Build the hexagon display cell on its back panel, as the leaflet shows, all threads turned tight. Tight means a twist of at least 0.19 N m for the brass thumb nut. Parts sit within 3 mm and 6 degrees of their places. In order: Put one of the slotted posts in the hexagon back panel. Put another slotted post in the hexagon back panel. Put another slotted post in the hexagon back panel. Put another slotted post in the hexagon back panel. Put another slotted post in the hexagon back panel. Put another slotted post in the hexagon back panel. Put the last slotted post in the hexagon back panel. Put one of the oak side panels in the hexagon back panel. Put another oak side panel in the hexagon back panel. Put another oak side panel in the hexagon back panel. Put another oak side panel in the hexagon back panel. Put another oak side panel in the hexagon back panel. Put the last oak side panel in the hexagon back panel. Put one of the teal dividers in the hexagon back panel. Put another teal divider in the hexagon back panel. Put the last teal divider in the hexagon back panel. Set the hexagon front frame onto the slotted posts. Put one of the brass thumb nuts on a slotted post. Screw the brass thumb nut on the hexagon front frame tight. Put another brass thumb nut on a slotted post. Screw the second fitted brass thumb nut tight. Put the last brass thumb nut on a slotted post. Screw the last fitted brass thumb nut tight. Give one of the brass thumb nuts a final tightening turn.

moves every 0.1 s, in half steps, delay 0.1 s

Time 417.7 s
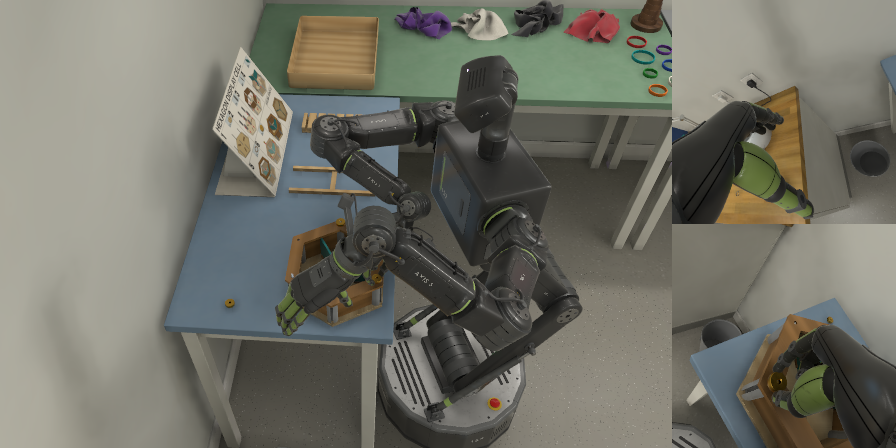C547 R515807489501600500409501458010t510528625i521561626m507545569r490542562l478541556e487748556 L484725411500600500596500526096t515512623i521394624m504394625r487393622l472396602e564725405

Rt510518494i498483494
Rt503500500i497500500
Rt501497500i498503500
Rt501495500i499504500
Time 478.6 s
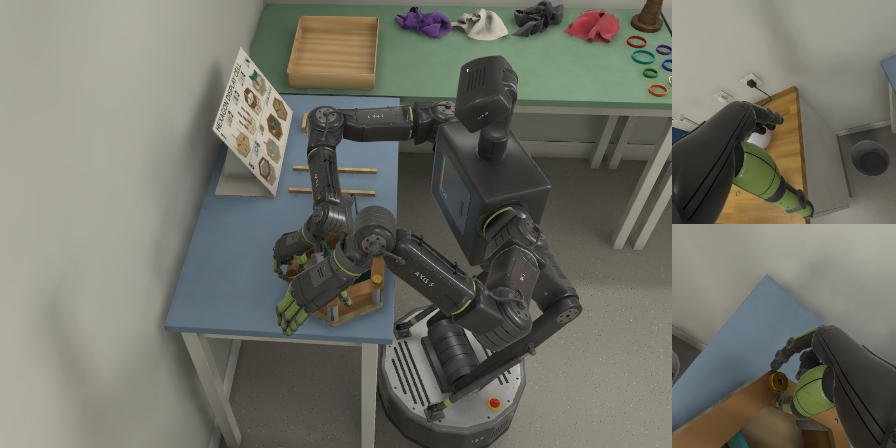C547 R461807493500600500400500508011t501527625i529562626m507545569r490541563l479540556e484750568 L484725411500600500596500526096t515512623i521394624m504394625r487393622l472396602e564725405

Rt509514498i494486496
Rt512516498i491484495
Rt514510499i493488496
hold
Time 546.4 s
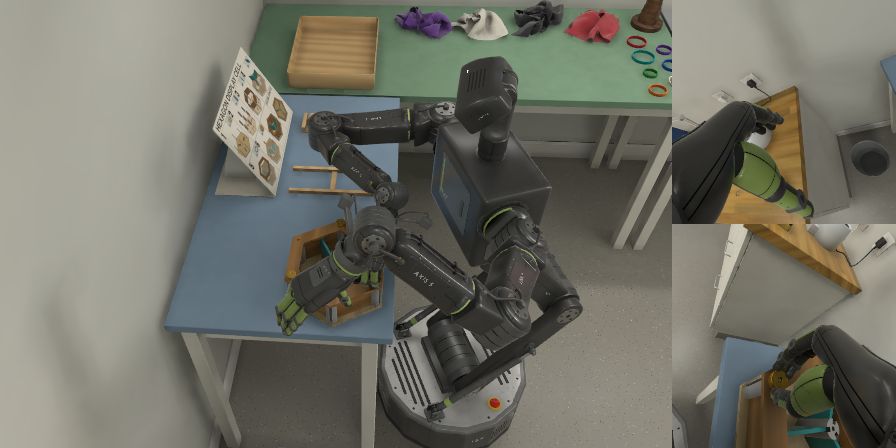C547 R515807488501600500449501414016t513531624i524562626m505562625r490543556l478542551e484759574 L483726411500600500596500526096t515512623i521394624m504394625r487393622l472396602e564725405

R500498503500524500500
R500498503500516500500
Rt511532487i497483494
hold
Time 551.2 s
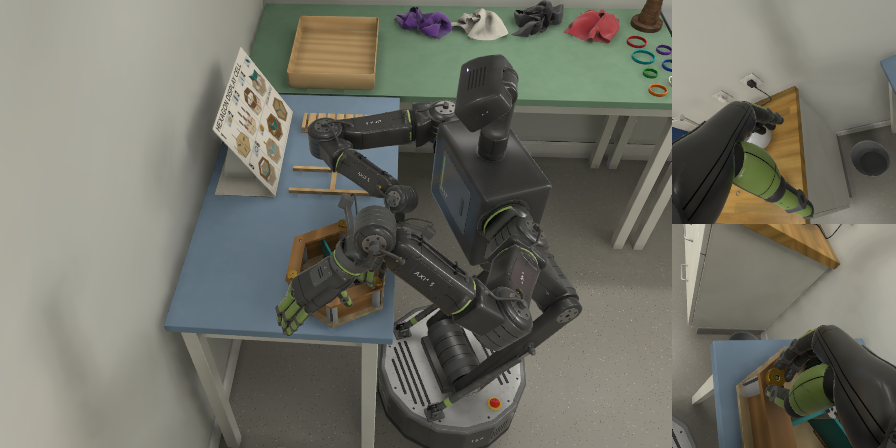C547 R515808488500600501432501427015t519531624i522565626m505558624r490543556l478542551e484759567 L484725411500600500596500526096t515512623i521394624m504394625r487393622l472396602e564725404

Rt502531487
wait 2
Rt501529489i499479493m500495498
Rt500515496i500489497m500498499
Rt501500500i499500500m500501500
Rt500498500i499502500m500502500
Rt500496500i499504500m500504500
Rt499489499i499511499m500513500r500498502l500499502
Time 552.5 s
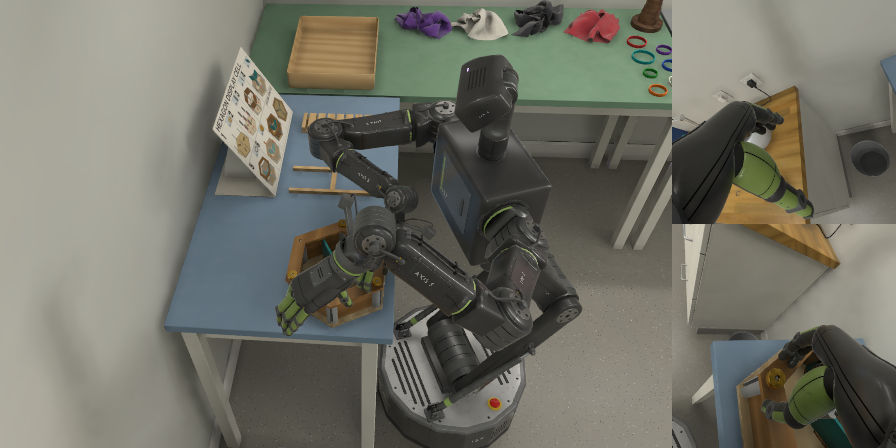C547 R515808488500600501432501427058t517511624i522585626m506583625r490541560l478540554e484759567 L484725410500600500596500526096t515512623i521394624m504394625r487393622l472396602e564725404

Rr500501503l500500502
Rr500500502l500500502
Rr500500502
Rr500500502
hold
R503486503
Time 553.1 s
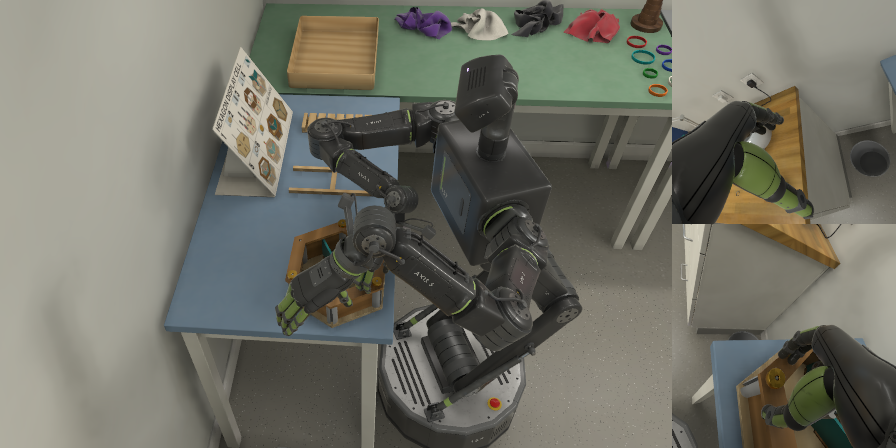C547 R515808488500600501432501427062t515509624i523585626m506585625r490540565l478540559e484759567 L484725411500600500596500526096t515512623i521394624m504394625r487393622l472396602e564725404

R503468503
R501450507
R498436513
R487430532
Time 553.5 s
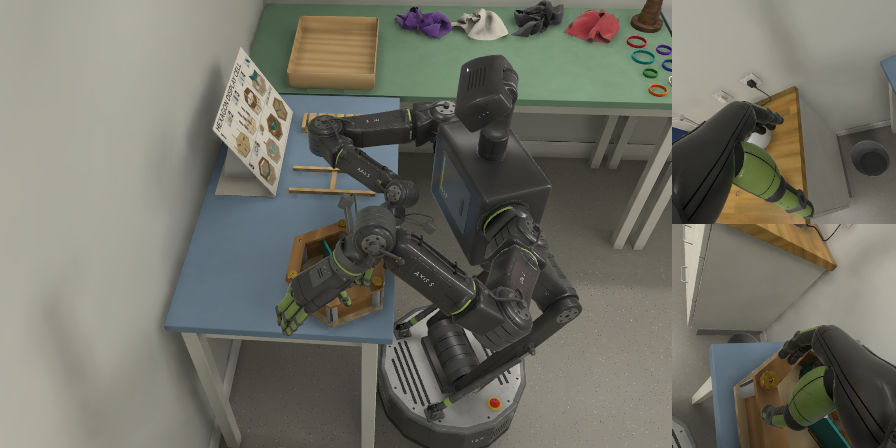C547 R515802488501600501432501427062t515509624i523585626m506585625r490540566l478540559e484756568 L484725411500600500596500526096t515512623i521394624m504394625r487393622l472396602e564725404

R476432556
R471442570500498500500
R468452573e507478591
R472460566
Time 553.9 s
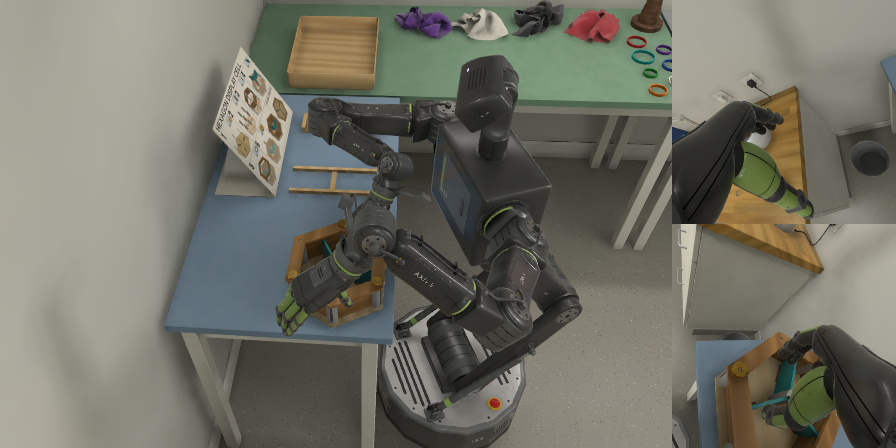C547 R510788498500600500432501426062t515509624i523585626m506585625r490540566l478540559e484749580 L484725411500600501596500526096t515512623i521394624m504394625r487393622l472396602e564725404

R476466556
R481472544
R485478534
R491486522
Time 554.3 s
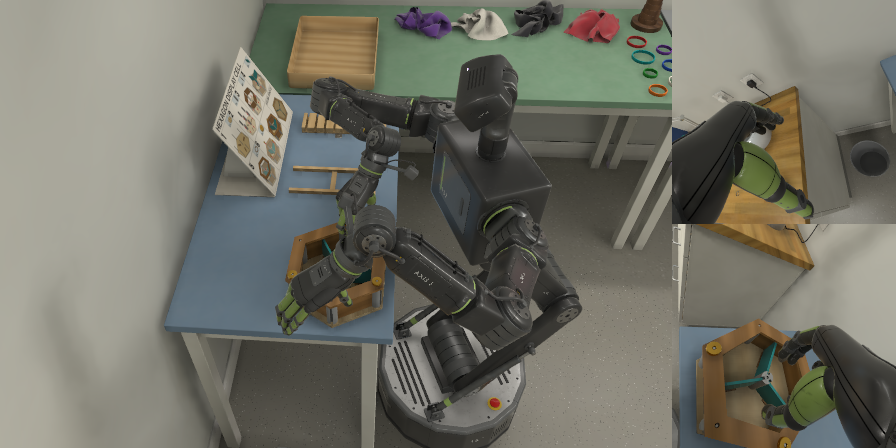C547 R504780510500600500433501426062t515509624i523585626m506585625r490540566l478540559e486746596 L484725411500600500596500526096t515512623i521394624m504394625r487393622l472396602e564725404

hold
hold
hold
hold
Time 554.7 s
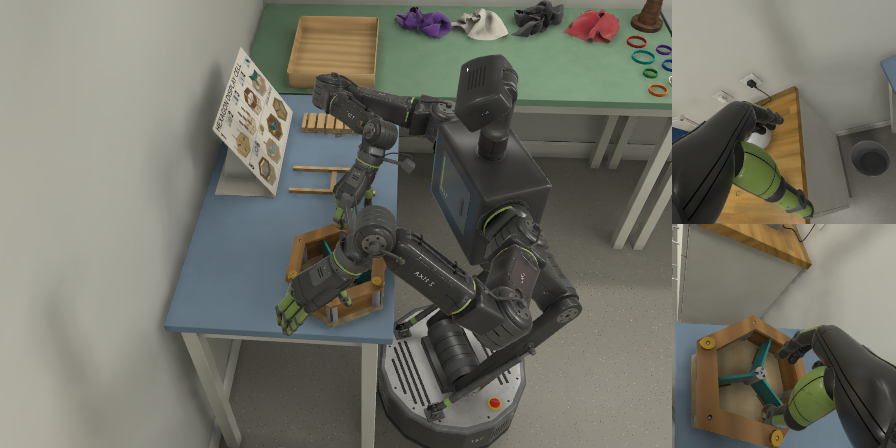C547 R503779513501600500433501426062t515509624i523585626m506585625r490540566l478540559e487746600 L484725411500600500596500526096t515512623i521394624m504394625r487393622l472396602e564725404

hold
hold
hold
hold
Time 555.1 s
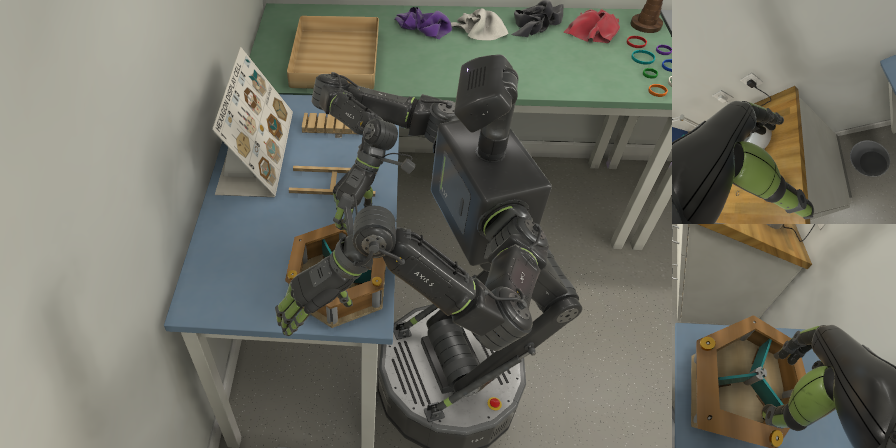C547 R503779513501600501433501426062t515509624i523585626m506585625r490540566l478540559e487746600 L484725411500600500596500526096t515512623i521394624m504394625r487393622l472396602e564725404

hold
hold
hold
hold
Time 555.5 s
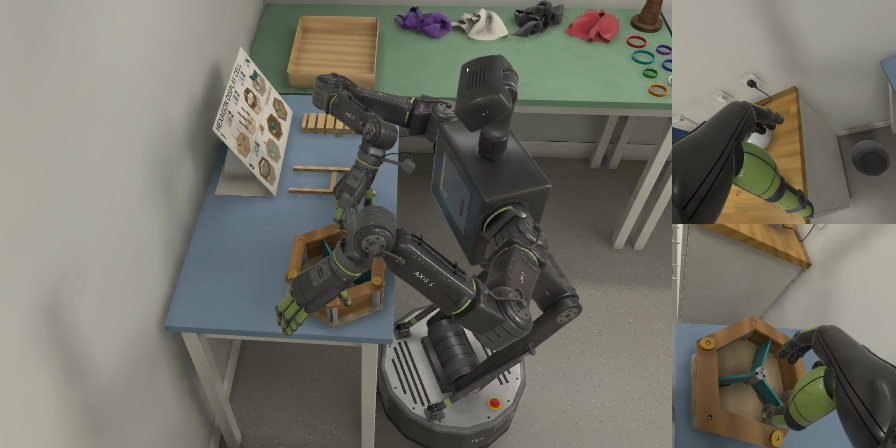C547 R503779513501600501433501426062t515509624i523585626m506585625r490540566l478540559e487746600 L484725411500600500596500526096t515512623i521394624m504394625r487393622l472396602e564725404

done
